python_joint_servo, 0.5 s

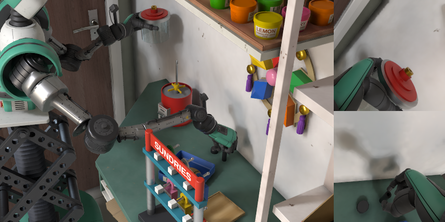R joints 54 47 -51 71 43 -52 52, 654 -349 54, 11 20 -97, 90 -43 1, 14, tips 15 26 124, 15 67 126, 6 44 74, -10 40 66, -22 39 60. L joints 36 16 -44 126 -48 -100 136, 528 132 356, 99 -10 -11, -10 -100 0, 96, tips 13 15 122, 20 -111 121, 3 -109 125, -13 -109 121, -29 -104 103. Torso joints 279. Base. Camera 72 -1568 1147, 24 79 -57, 96 -29 0
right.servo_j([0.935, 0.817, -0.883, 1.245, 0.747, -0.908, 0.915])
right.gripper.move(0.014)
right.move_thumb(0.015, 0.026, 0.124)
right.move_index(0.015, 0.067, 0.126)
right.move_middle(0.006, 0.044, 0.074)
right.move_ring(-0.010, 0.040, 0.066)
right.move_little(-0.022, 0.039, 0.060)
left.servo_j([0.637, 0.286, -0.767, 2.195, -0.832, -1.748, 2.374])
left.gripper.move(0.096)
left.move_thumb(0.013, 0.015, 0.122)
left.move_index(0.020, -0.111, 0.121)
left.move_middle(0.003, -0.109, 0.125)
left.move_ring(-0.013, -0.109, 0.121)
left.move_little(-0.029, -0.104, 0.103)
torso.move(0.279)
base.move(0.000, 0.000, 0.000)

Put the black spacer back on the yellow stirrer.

right.servo_j([0.940, 0.818, -0.901, 1.236, 0.749, -0.892, 0.922])
right.gripper.move(0.000)
right.move_thumb(0.016, 0.037, 0.122)
right.move_index(0.017, 0.050, 0.122)
right.move_middle(0.006, 0.044, 0.072)
right.move_ring(-0.010, 0.040, 0.064)
right.move_little(-0.021, 0.040, 0.058)
left.servo_j([0.637, 0.285, -0.768, 2.196, -0.833, -1.748, 2.373])
left.gripper.move(0.095)
left.move_thumb(0.013, -0.014, 0.126)
left.move_index(0.021, -0.106, 0.122)
left.move_middle(0.005, -0.095, 0.126)
left.move_ring(-0.013, -0.101, 0.123)
left.move_little(-0.029, -0.102, 0.103)
